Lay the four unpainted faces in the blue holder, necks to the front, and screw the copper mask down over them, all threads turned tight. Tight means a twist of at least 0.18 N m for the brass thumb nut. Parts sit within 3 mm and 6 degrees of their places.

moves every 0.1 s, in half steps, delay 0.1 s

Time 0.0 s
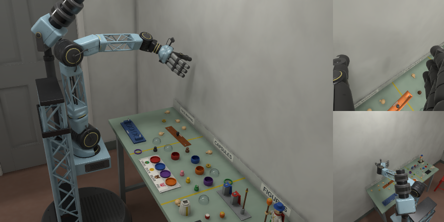C528 R537666710589542484480504402153t500408676i530590678m500590678r470590678e386632648

hold
B496500500
B485500500
B470500500
B457500500
B448500501
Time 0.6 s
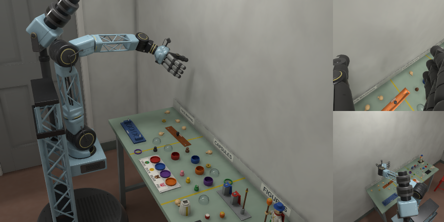C528 R529666706589542483480504402153t500408676i530590678m500590678r470590678e380632646

B442500501
B441500501
B444500500
B451500500
B462500500
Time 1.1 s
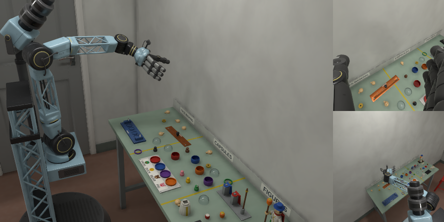C528 R501666695589542484480504402153t500408676i530590678m500590678r470590678e353632634

B476500501
B490500501
hold
hold
hold
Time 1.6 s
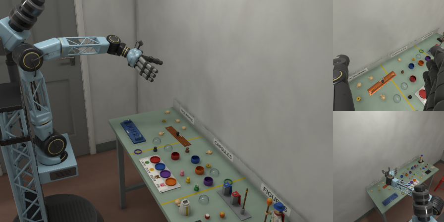C528 R493667692589542484480504402153t500408676i530590678m500590678r470590678e342632630

hold
R500498500
R500490500e500488500
R500478500e500476500
R500466500e500464500
R500458500e500460500
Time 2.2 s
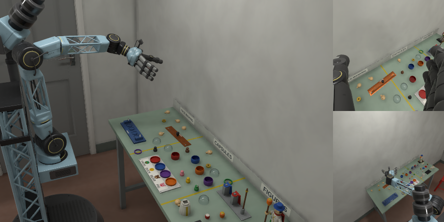C528 R493664692589542484480504402153t500408676i530590678m500590678r470590678e342630630

R500450500e500458500
R500448500e500458500
R500452500e500458500
R500458500e500458500
R500460500e500458500
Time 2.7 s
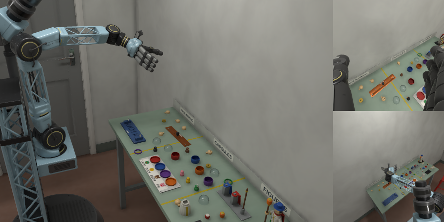C528 R493651692589542484480504402153t500408676i530590678m500590678r470590678e342619630

R500458500e500458500
R500460500e500458500
R500460500e500458500
R502458499e500458500
R500456500e500458500
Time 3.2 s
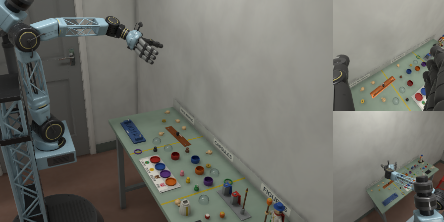C528 R493640692589542484480504402153t500408676i530590678m500590678r470590678e342607630

R500458500e500458500
R500460500e500458500
R499458498e500458500
R499458498e500458500
R500460500e500458500
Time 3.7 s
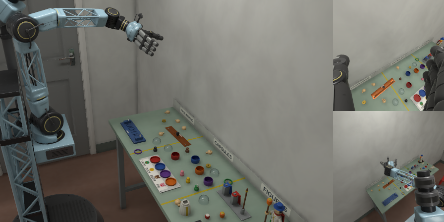C528 R493628692589542484480504402153t500408676i530590678m500590678r470590678e342596630

R500460500e500458500
R500460500e500458500
R500466500e500458500
R500478500e501464502
R502488499
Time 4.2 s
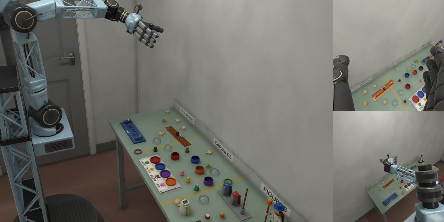C528 R493618692589542484480504402153t500408676i530590678m500590678r470590678e342585630

hold
R500498500
hold
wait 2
Ri500503499r500503499
Ri500513494r500513494
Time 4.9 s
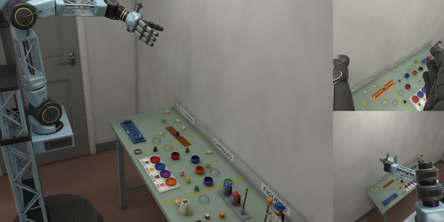C528 R493617692589542484480504402153t500408676i530590678m500590678r470590678e342582630

Ri500521490r500521490
Ri500528482r500528482
Ri500521485r500521485
Ri500512490r500512490
hold
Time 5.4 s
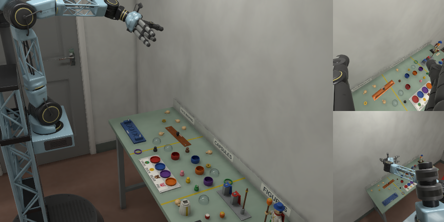C528 R493616692589542484480504402153t500407676i530616665m500590678r470616665e342582630

Ri500508494r500508494
Ri500507494r500507494
R500512500t500504500m500496500
R501534497t500507500m500493500
R501562490501500502500t500510500m500490500
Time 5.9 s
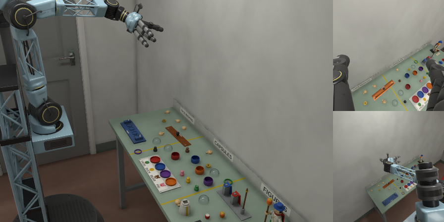C528 R493618692589542484480504402153t500409676i530624658m500588678r470624658e342582630

R503590482502500503500t500511500m500490500
R506608468504502510500t500510499m500490499
R511618453505502516500t500508499m500489499
R513618441508502521500t500507499m500489499
R514614431510502527500t500506500m500489500
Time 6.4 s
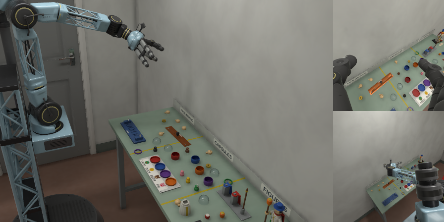C528 R495645684585550484479506402124t500424676i530624657m500571678r470624657e343582631

R516608422509504534500t500507500m500489500
R520602417510504539500t500507500m500489500
R521598412508506540500t500508500m500489500
R521594408508508540500t500509500m500488500
R522592406505508539500t500509500m500488498
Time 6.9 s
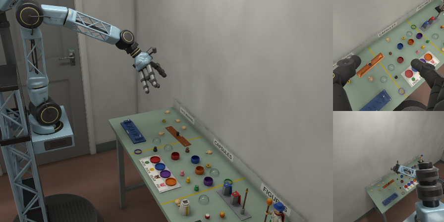C528 R500674661565575486472506404100t500433676i530624657m500555678r470624657e351582635

R523588404503508536500t500509500m500488493
R520572417501508525500t500509500m500488488
R512548443499506514500t500509500m500489485
R506530461498504508500t500509500m500490489
R505526466497504507500t500509498m500497494
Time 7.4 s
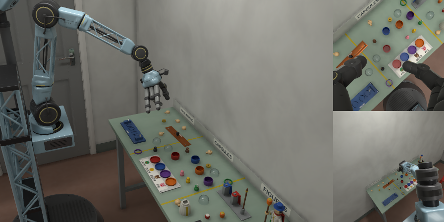C528 R504694641544588484465501406068t500445676i530624657m500536664r470624657e368584643

R507530465497504507500t500510493m500497498
R507530465497504507500t500512487m500498499
R513544445497506507500t500512484
R518564414496508505500t500511487
R521580393495508503500t500507497m500495499
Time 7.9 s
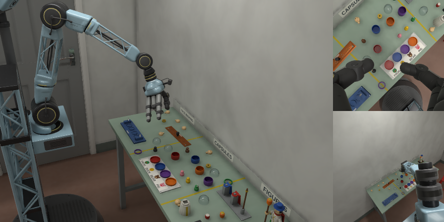C528 R507704628538590480461496408047t500462663i530624657m500531660r470624657e377586645

R523580392495508503500t500495506m500499500
R522578390496510500500t500496502
R523576388496510500500t500500497
R523574388496510500500t500504495
R524572389496510500500t500505497
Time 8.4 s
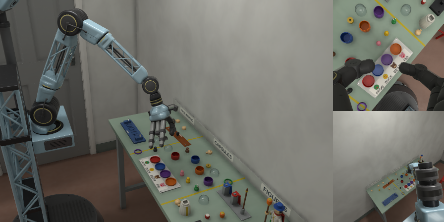C528 R513725598533590474454491412043t500463660i530624657m500530660r470624657e398592640

R521566400497508499500t500505498i500498501m500491496r500498501
R518554414501506502500t500501500i500499501m500501500r500499501
R514544423502506503500t500501500i500501499r500501499
R514538435505504504500m500505502
R513530452509502506500
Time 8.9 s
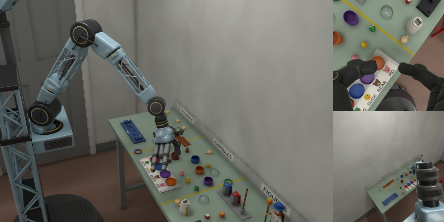C528 R518741574529592472448490415039t500467658i530625657m500529660r470625657e415601627

R508522460511502507500
R508520463511502507500i500502498r500502498
R508522463511502507500
R510524459513502511500
R513528452517504516500i500503497r500503497
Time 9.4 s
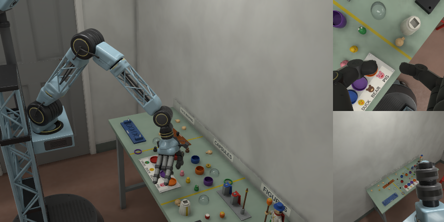C528 R520748563521596481447495415040t500467658i530623659m500530660r470623659e420608608

R513532448519504519500
R512536443520504521500e525570395
R515540439518504522500e526584393
R513540445513504518500e523582411
R509536461507502512500e515564437
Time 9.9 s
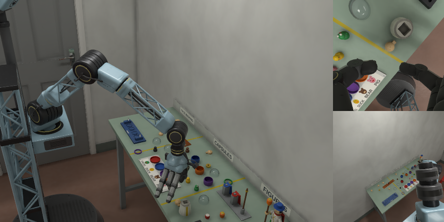C528 R523757548502600496444498417040t500467658i530622659m500530660r470622659e427625583

R505520481e506536464
R502508492
hold
R499498503500500500500
hold
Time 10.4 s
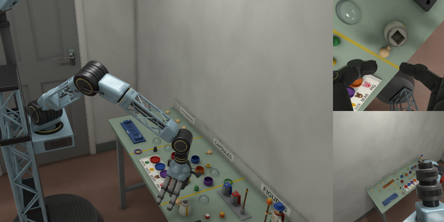C528 R524761544499600498444498417040t500467658i530622659m500530660r470622659e429634573

R500500500
R501510502500502500500e500506493
R499528506e500516481
R497550507500502500500e499530468
R496566509500504500500e501542460
R498566508e501544460
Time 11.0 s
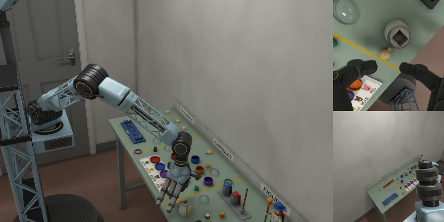C528 R524766545498600498443497418040t500467658i530622659m500530660r470622659e429638570

R500554504e500540462
R499538503e498532471
R498526501e496522479
R498516501e497514488
Re499506494
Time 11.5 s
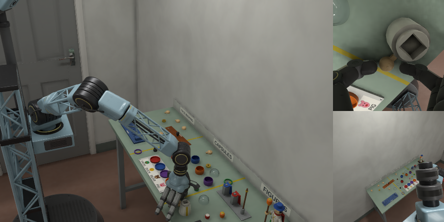C528 R524780546498600498441497419040t500467658i530622659m500530660r470622659e429648561

hold
hold
Rt500501500i500502498r500502498
Rt500505500m500496500
Rt500506500m500495500
hold
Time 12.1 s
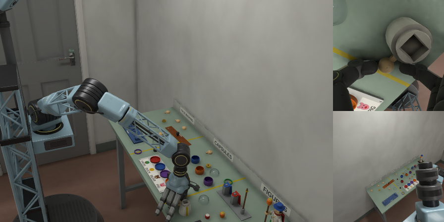C528 R524780546498600498441498419037t500469658i530622660m500529660r470622660e429648560

Rm500495500
Rt500503500m500495500
Rm500495500
Rt500503499m500495500
Rt500504499m500495500
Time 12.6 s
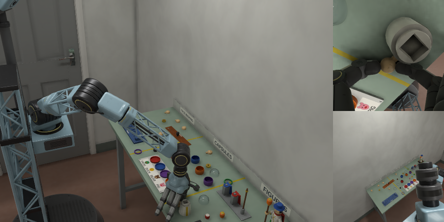C528 R524780546498600498441498419025t500474658i530621660m500522660r470621660e429648560

Rt500500499m500498499
Rt500500499i500499500m500498498r500499500
Ri500497502r500497502
Rt500503499i500497503m500496499r500497503
Ri500499501r500499501
Ri500501499r500501499
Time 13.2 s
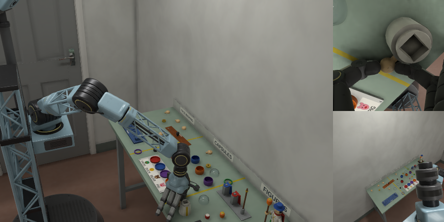C528 R524780546498600498441498419023t500474658i530615665m500520659r470615665e429648560

hold
Rt500501499m500498499
Rt500499500m500500499
Rm500501500
Rt500499500
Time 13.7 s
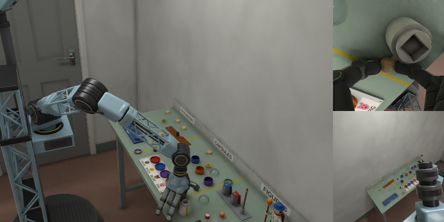C528 R524780546498600498441498419023t500474658i530616664m500521660r470616664e429648560

Rt500499500m500501500
Rt500498500m500502500
Rt500494500i500501499m500507500r500501499
Rt500492500i500505496m500509500r500505496
Rt500495500i500507495m500507500r500507495
Ri500507494r500507494
hold
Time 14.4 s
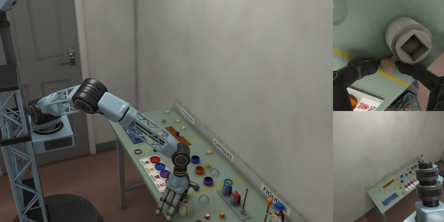C528 R524780546498600498441498419039t500468658i530620661m500529660r470620661e429648560

Ri500502498r500502498
Ri500504496r500504496
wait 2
R500484500i500503497r500503497
R500464500
R500446500
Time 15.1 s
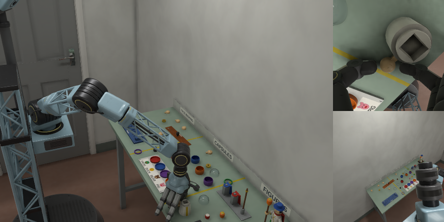C528 R524779546498600498441498419040t500467658i530621660m500530660r470621660e428648560

R500440500i500503497r500503497
R500448500
R500462500
R500482500i500503497r500503497
hold
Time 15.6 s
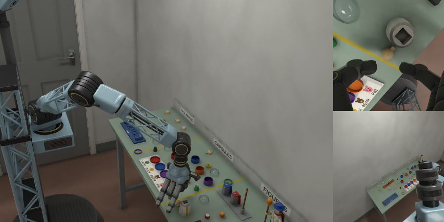C528 R524766546499600498442498419040t500467658i530619662m500530660r470619662e424641562

Ri500503497r500503497
Ri500507494r500507494
R500502500i500507494
R499514498
R499528498500502500500r500503497
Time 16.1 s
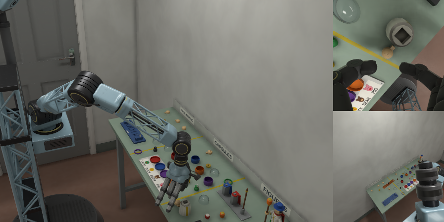C528 R524766546499600498441498419040t500467658i530623659m500530660r470623659e424641562

R499544498
R497550499
R497546499
R499534498
R500526500
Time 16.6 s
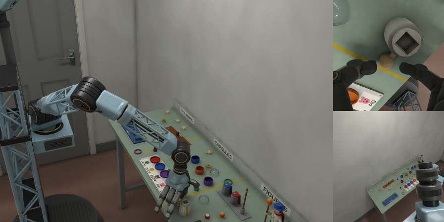C528 R523777546498600498441498419040t500467658i530625657m500530660r470624657e427647560

R500518500
hold
R500502500
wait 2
Rt500502500m500498500
Rt500506500m500495500
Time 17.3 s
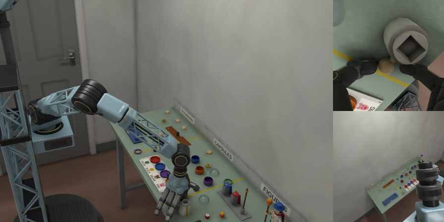C528 R523781546498600498441498419040t500467658i530625657m500530660r470624657e428649559

hold
Rm500495500
Rt500503500m500495500
Rt500502500m500495500
Rt500503500m500495500
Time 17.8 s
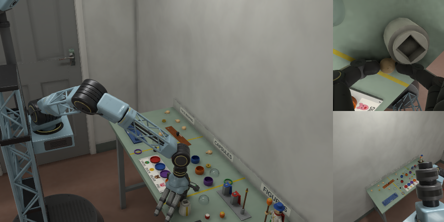C528 R523781546498600498441498419028t500473658i530625657m500524660r470624657e428649559

Rt500503500m500495500
Rt500501500m500498500
Rt500500499i500499501m500497498r500498502
Rt500501499i500496504r500493506
Rt500502499i500494505m500495498
Rt500503499i500493506m500496499r500492506
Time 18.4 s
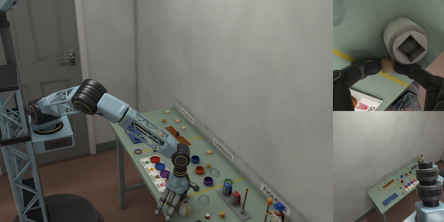C528 R523781546498600498441498419023t500474658i530623659m500520660r470621660e428649559

Ri500494504r500493505
Ri500495504m500497499r500493505
Rt500502499i500498502
Rt500501500i500502499m500499500r500501499
Rt500499500i500503498m500501500r500504497
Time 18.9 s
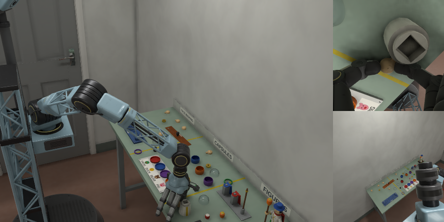C528 R523781546498600498441498419023t500474658i530616664m500520660r470612667e428649559

hold
Rt500498500r500503498
Rt500498500m500501500
Rt500496500m500503500
Rt500493500i500503497m500509500r500503498
Ri500505495m500509500r500505496
Rt500497500i500505496r500506495
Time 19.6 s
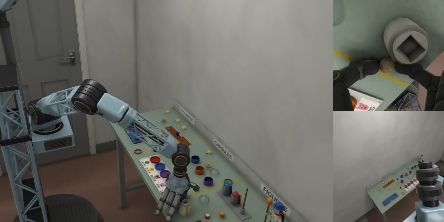C528 R523781546498600498441498419031t500470658i530617663m500524660r470617663e428649559

Ri500509492r500505496
Rr500504497
Ri500505496
Ri500504496
Ri500503497
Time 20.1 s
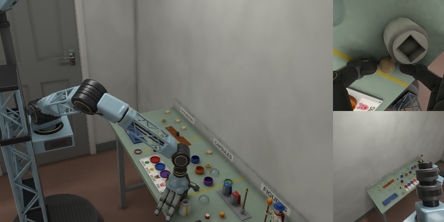C528 R523781546498600498441498419041t500467658i530622659m500531661r470624657e428649559

Rr500501499
hold
hold
R498482501r500502498
R498464501e496476512
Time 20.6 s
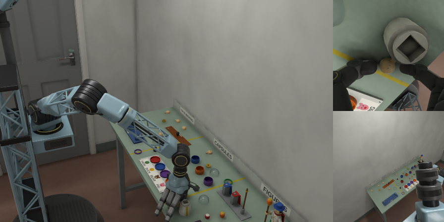C528 R523780546498600498441498419041t500467658i530625657m500531661r470623659e428649559

R500446500e491468515
R501440502e487468513
R500448500e486476508
R500462500e490484504
R500482500e496494500
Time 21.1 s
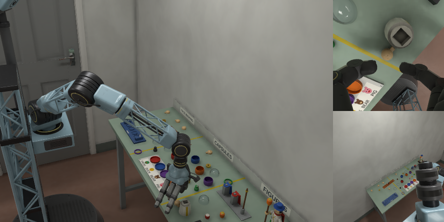C528 R523767546499600498441498419041t500467658i530625656m500531661r470623659e425642562

Re500498500
hold
hold
R500514500
R499528498
R499544498498500501500
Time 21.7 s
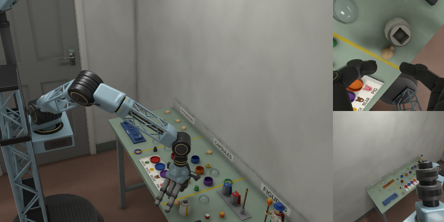C528 R523766546498600498441498419041t500467658i530625656m500531661r470623659e425641562

R499550498498498501500
R500546500
R500536500
R498524501
R499518503
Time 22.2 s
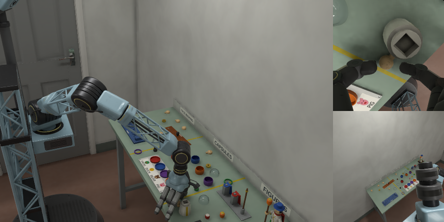C528 R523778545498600498441497419041t500467658i530625656m500531661r470623659e428647560

R500508500
hold
hold
hold
Rt500504500m500496500r500502498
Rt500506500m500494500
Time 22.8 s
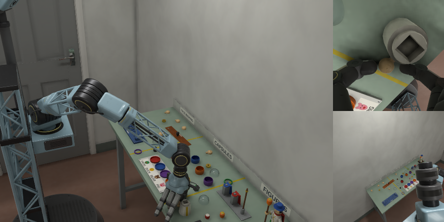C528 R523780545498600497442497419040t500467658i530625656m500531661r470623659e429648560

hold
Rt500504500m500494500
Rt500503500m500494499
Rm500494500
Rt500503500m500495500
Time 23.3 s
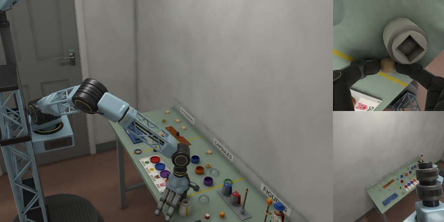C528 R523780545498600497441497419026t500473658i530625656m500522660r470622659e429648560

Rt500500499m500499500
Rt500500499i500498502m500498498r500502498
Rt500501499i500493506m500497498r500498501
Rt500502499m500496498r500496503
Ri500493506r500496503
Rt500503499i500492506
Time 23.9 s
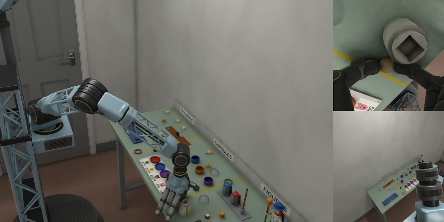C528 R523780545498600497441497419023t500473658i530620661m500520660r470617664e429648560

Ri500493505r500501499
hold
R500494500i500495503
R500484500
R497466507499502498500
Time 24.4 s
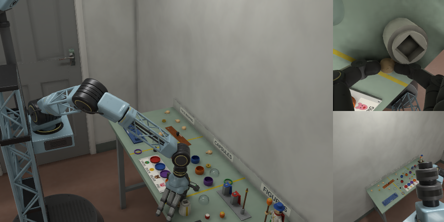C528 R523780545498600497442497419022t500474658i530612667m500519660r470611668e428648560

R494450513501504497500
R484444535502510492500e464450506
R470448563501516483500i500499501e439428507
R458456584504522472500e421412513
R457466590506524461500e410416506
